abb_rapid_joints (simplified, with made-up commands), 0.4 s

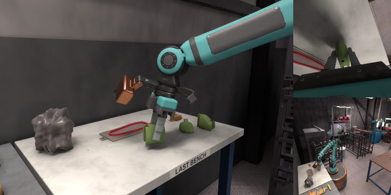R joints -48 -19 130 10 57 -40, 321 339 45, 3 26 -97, -99 12 1, 36. Camera -236 592 287, 91 -37 -20, -38 -93 -1
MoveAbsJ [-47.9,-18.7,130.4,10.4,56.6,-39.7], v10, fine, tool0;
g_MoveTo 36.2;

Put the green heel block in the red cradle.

MoveAbsJ [-49.4,-17.8,127.5,4.2,55.8,-16.1], v80, fine, tool0;
g_MoveTo 27.4;
